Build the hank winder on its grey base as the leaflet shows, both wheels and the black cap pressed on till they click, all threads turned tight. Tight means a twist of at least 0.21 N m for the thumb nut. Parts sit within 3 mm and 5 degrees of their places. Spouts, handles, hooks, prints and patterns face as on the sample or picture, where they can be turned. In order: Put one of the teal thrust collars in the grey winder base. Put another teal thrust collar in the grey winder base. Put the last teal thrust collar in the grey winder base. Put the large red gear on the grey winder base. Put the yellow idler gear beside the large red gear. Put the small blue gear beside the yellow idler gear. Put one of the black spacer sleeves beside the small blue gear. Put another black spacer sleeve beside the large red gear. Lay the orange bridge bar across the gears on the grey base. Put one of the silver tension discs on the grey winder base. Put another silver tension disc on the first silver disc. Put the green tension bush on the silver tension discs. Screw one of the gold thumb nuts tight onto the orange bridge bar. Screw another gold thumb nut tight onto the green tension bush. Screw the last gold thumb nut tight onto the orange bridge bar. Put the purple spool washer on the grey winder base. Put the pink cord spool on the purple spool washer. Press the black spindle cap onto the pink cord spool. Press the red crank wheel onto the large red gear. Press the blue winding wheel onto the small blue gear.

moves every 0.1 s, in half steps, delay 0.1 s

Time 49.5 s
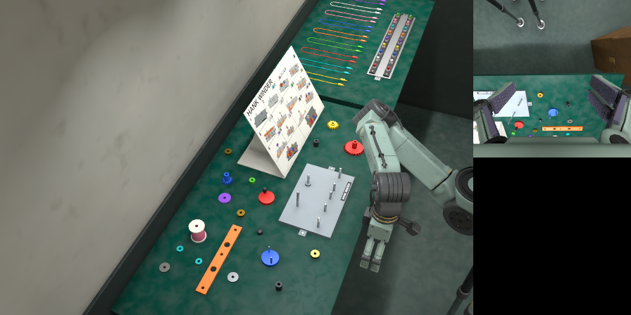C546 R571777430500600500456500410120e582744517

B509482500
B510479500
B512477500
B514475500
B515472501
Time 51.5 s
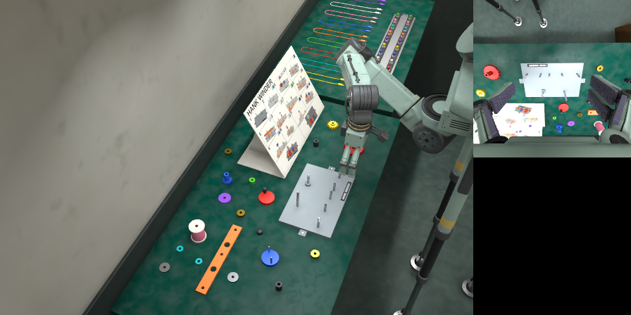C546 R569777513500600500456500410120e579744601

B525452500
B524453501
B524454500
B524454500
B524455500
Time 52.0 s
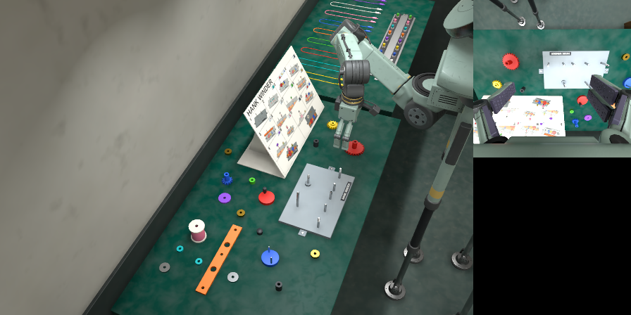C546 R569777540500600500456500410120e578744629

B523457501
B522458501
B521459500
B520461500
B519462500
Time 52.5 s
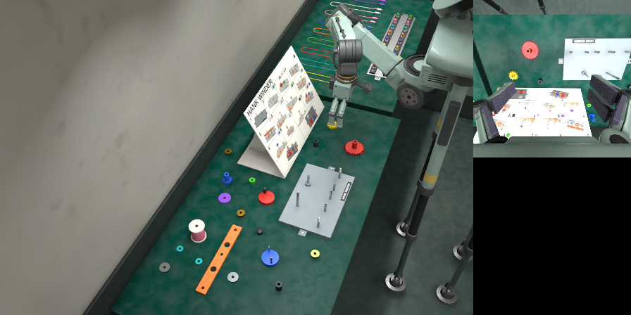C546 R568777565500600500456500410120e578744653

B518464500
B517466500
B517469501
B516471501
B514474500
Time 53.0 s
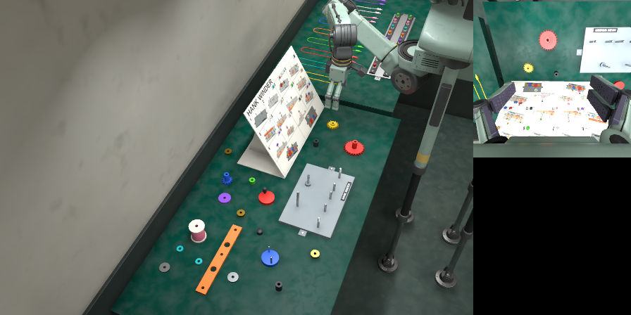C546 R567777585500600500457500410120e577744672

B512477500
B510479500
B509482500
B508485500
B507488500
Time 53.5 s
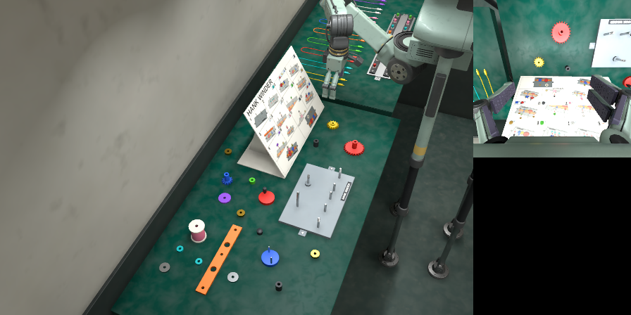C546 R567777598500600500457500410120e577744684

B505490500
B503493500
hold
hold
R498498499
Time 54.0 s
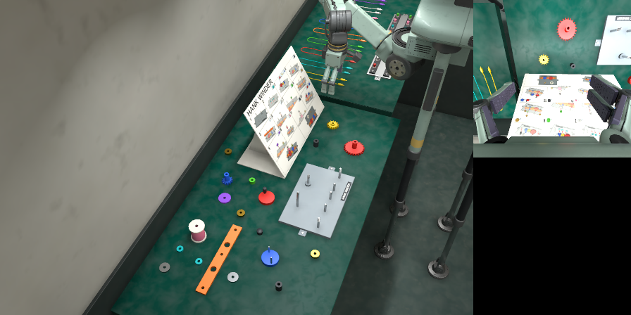C546 R567777602500600500457500410120e577744687

R487492505
R472484514
R450480526500498500500
R434476537500494500460
R418470543500490500460
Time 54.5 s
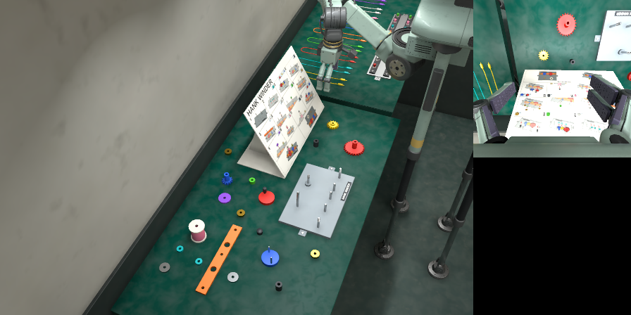C546 R559774605500600500458500409120e576746688

R412464543500486500460e504494500
R407456541502482501460e509474493
R408450537501478503460e499476482
R406448532501472503460e491476470
R405452529501470503460e496466464
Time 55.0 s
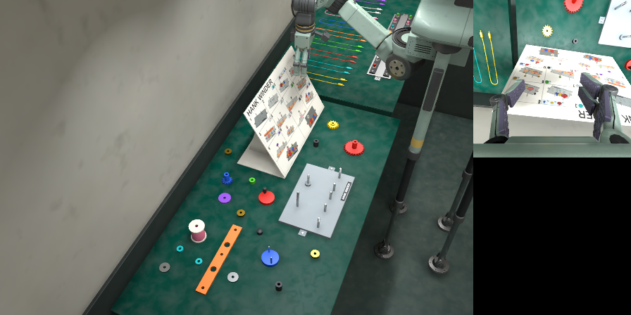C546 R536763616501600499472500404086e576742685

R401458527501466503460e497458457
R399470529501462503468e489466454
R402502532501458503500e478496465
R411536536501454503500e471524481
R428570537501450503500e474546504
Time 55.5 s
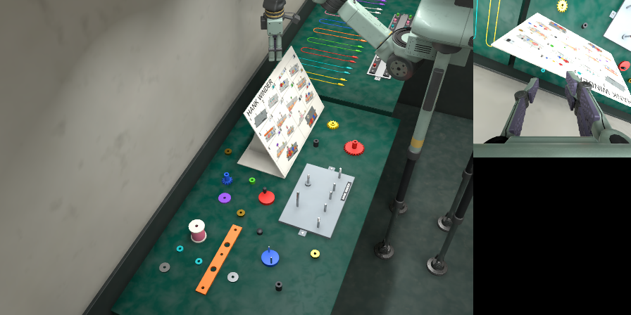C546 R512757624501600500505500400040e571739676

R448588534499446502500e482554523
R467602532499442502500e489562537
R479604528501440503500e494564541
R486606522501436503500e503548538
R491610520500430500500e511544540
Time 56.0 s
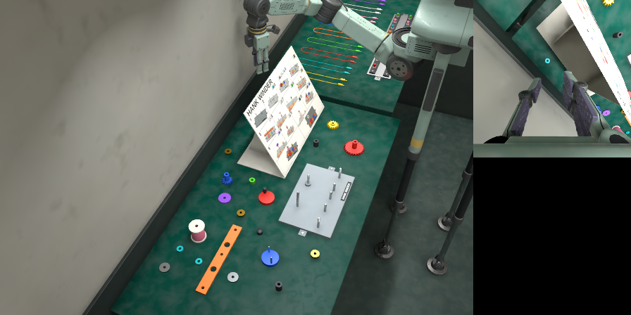C546 R501782632500600500553500415040e569754684

R495606517500430500500e507546534
R496604514500432500500e503556529
R499586506500450500500e503550523
R501564503500472500500e501534513
R500538500499488502500
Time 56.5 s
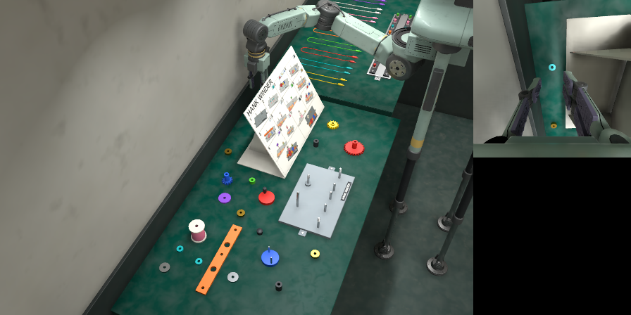C546 R500807636500600500589500455040e570765690

R500522500
R500510500
R500504500
hold
hold
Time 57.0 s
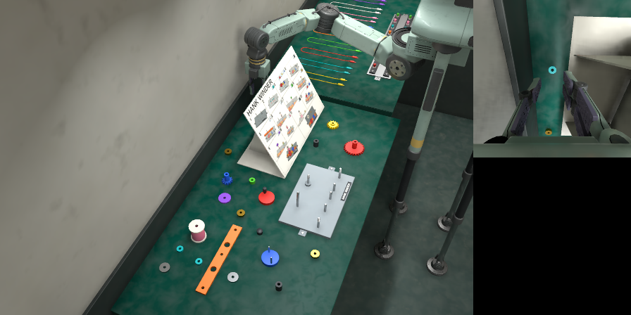C546 R500812636499600500590501457040e570767691

R500500500
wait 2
Re503486499
Re508458497
Re514436493
Re515432489
R500500500e514438487
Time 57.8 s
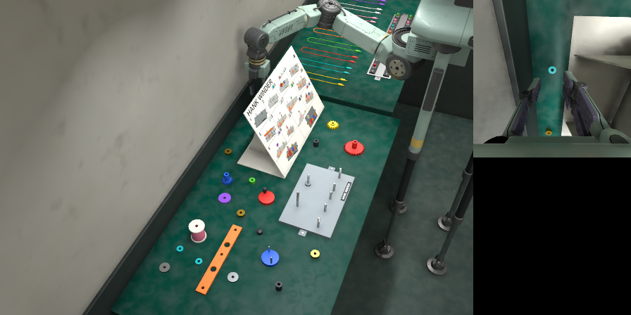C546 R500812636500600500590501457040e572757690

Re515434480
Re515434476
Re510454481
hold
hold
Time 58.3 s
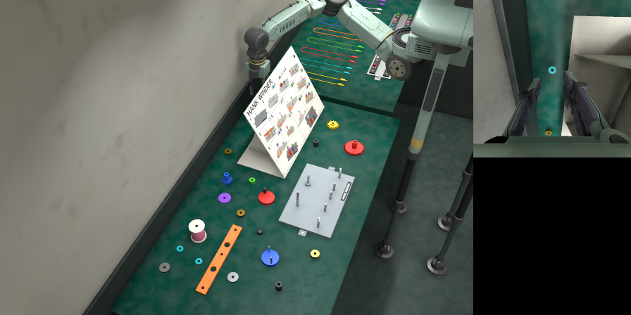C546 R500812636499600500590501457040e575744686

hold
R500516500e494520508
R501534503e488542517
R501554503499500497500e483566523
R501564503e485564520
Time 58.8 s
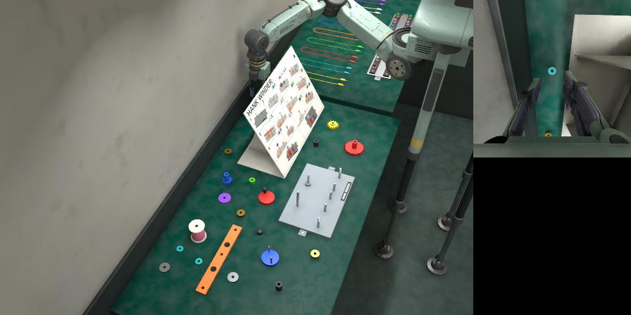C546 R500816636500600500590500457040e573752689

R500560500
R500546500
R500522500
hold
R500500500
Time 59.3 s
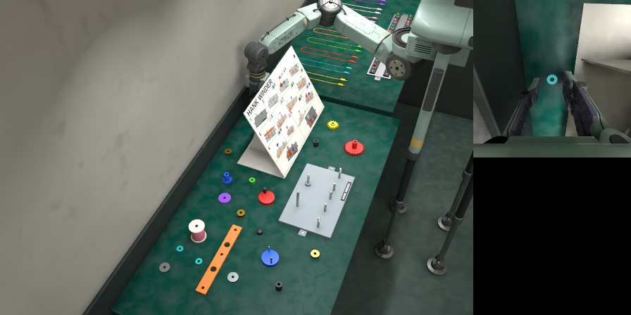C546 R500828636501600500590499457040e572759690

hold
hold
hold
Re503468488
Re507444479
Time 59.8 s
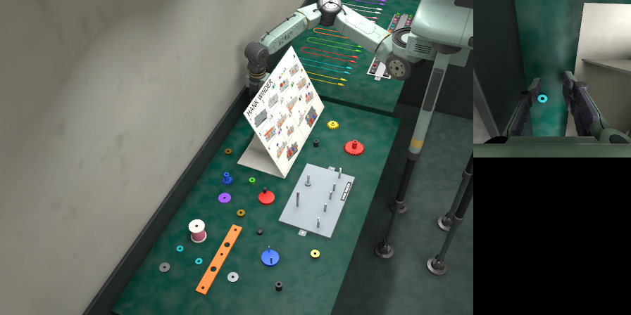C546 R500828636501600500590499457040e572756690

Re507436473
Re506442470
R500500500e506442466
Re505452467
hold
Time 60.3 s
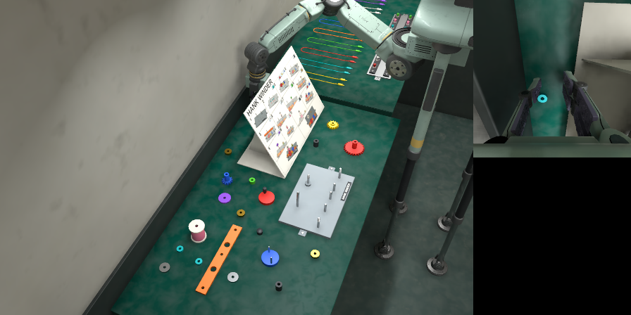C546 R500828636500600500590499457040e574741682

hold
hold
R499494502
R500488500500504500500e502504505
R496482498499522502500e501514513
R493482495497544501500e498524519
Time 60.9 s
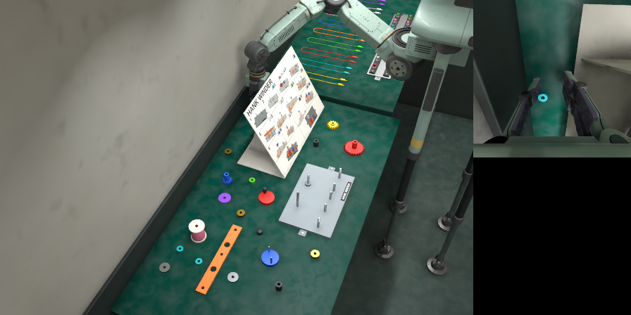C546 R500826636500600500589500455040e574742682

R491482485497564503500e495536522
R493484475497576503500e491546522
R493482471496580505500e487554521
R493480471498582506500e485554515
R489482474498578506500e485532500
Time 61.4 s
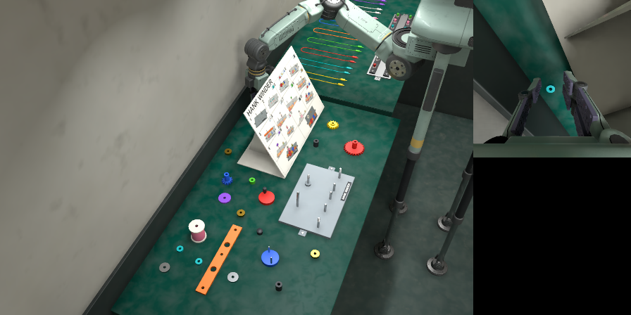C546 R498821631496600498547500412040e572753687

R484482476498574504500e483518488
R474484485500570504500e483506480
R469490496500562504500e485498478
R473502502500558504500e489492480
R481512505500552504500
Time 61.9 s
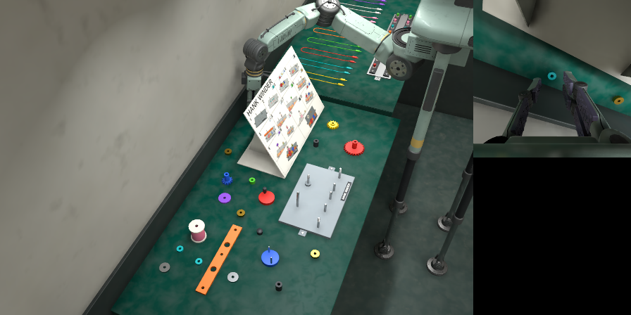C546 R492818627491600501487500401040e568755683

R490516502501534503500
R497516501501518503500
R500512500
R500508500
hold
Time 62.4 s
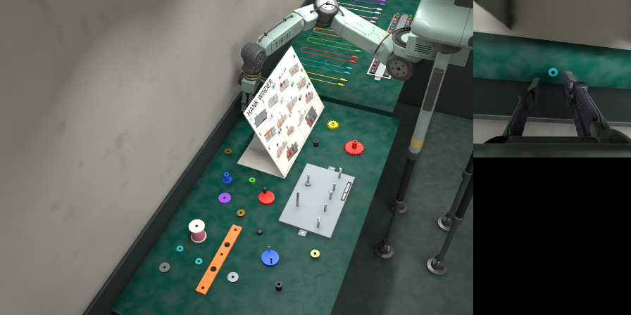C546 R491821627490599504465500406040e567755682

R500502500
hold
hold
hold
Re502486494
Re506464485
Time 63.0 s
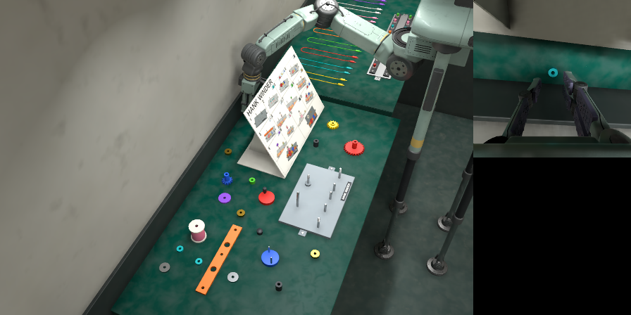C546 R491822628490599504465500406040e567754682

Re509448478
Re509444473
R500500500e511446470
Re509458473
hold
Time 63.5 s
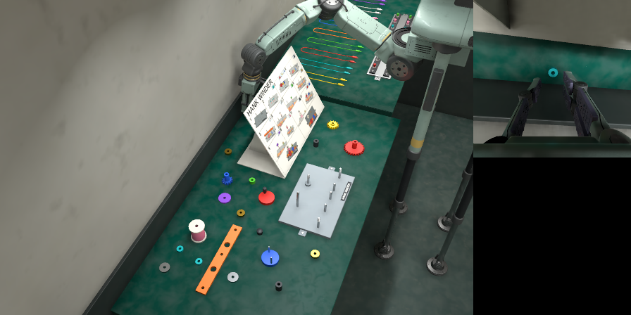C546 R491822628490599504465500406040e570742675

hold
hold
R500512500
R500522500499500497500e492520508
R500530500e489528511
R500526500e491526511
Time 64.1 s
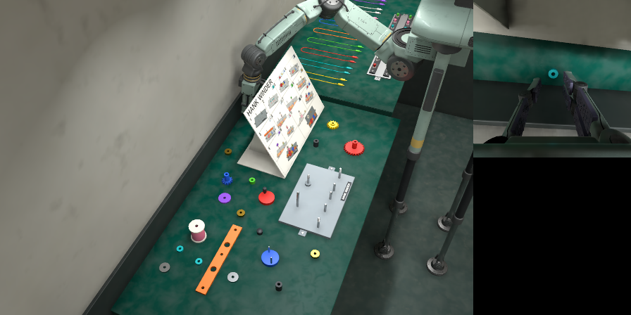C546 R490825628491600503465500406040e568744676

R503516499e497514507
Re498506504
R500500500
hold
hold
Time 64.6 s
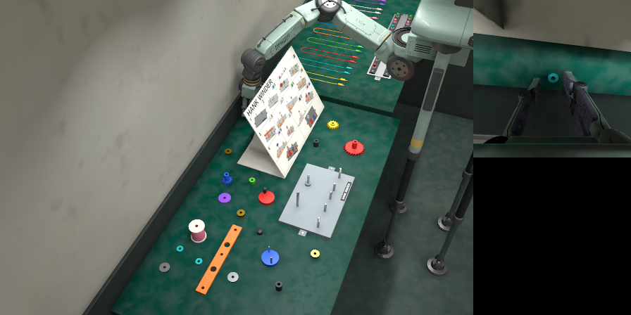C546 R491828628491600503465500406040e568746677

hold
Re502492494
Re504478484
Re506468476
hold
hold
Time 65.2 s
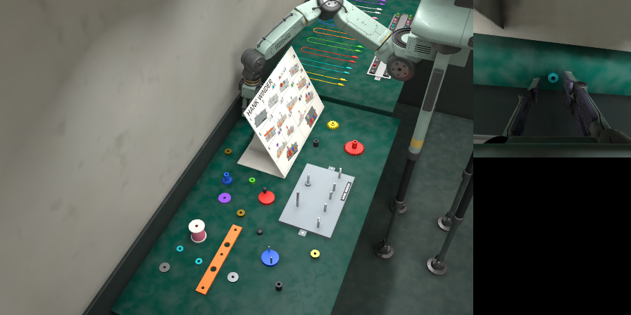C546 R491827627491600503465500406040e569742674

hold
R498516499
R497530497501500503489e489528511
R499530497e489534515
R500518500e495524513
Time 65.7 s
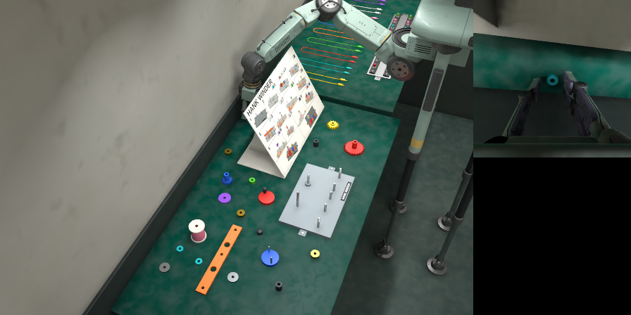C546 R490832627490599504465500406036e567746676

Re497512507
R500502500
hold
R500502500500500500471
hold
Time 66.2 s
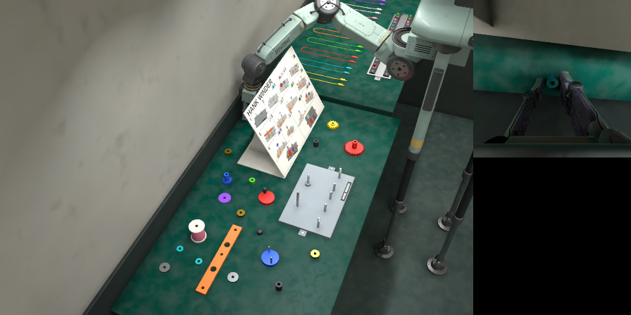C546 R490833627490599504465500406029e567748677

Re498512506
hold
hold
hold
hold
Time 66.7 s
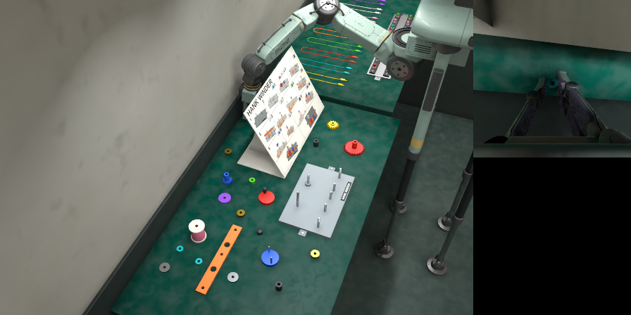C546 R490833627490599504465500406020e567749677

hold
hold
hold
R500482500e501504507
R500460500e503508512
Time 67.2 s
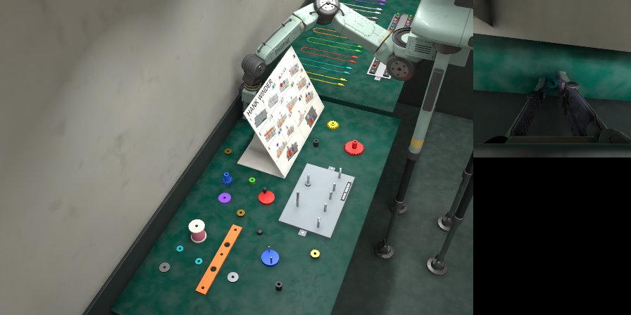C546 R490832627490599504465500406019e567749678

R500432500e505516519
R500414500e501522518
R499398502e500516511
R500388500e497508501
R499386497e497492488
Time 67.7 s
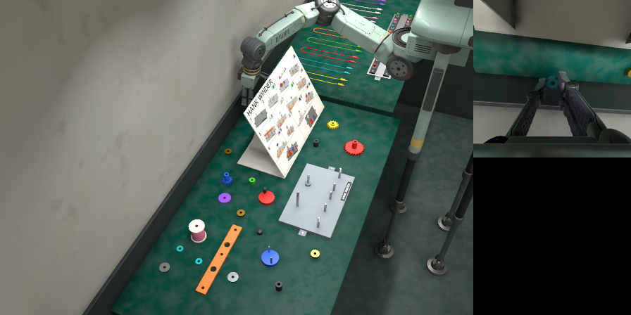C546 R490806627489599503465500406019e568753681

R497386492501498498500e497470472
R497390472
R496396453
R501402437
R509404432e492456431
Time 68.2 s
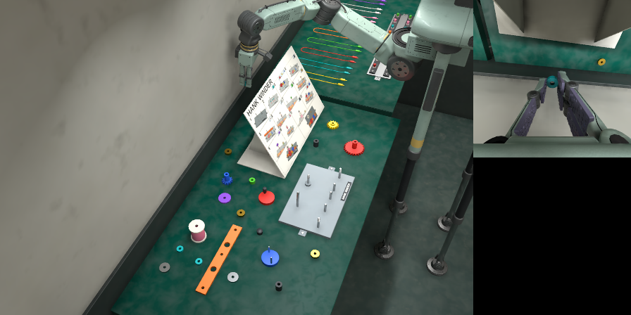C546 R490781619490599503466500406019e565744670

R520412428e499456436
R531418422e503458438
R542436416e504466445
R553452412500498500500e498482454
R561476413500496500500e492500468
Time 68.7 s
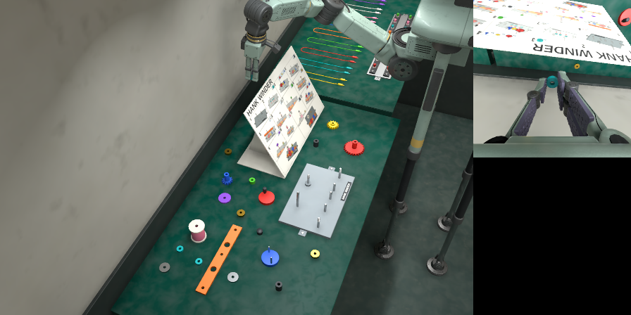C546 R499762598490599504467500406019e565735654

R568498412500492500500e492504477
R570520412498486499500e494504484
R570536417498482499500e492508488
R567550420498476499500e488516488
R566558422499470497500e483522484
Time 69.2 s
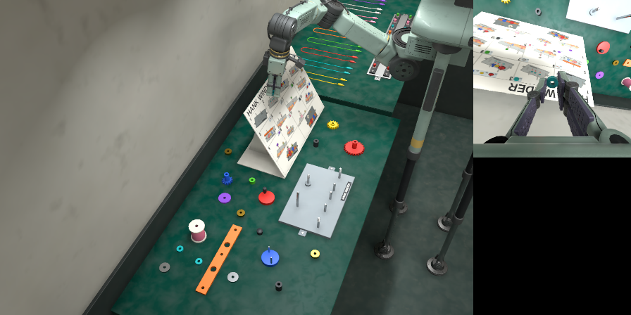C546 R517767576489599502480500402019e563737650

R562562426499462497500e481526483
R561566428500456500500e480530481
R559572427500450500500e479534478
R557572427498446499500
R557572427498444499500
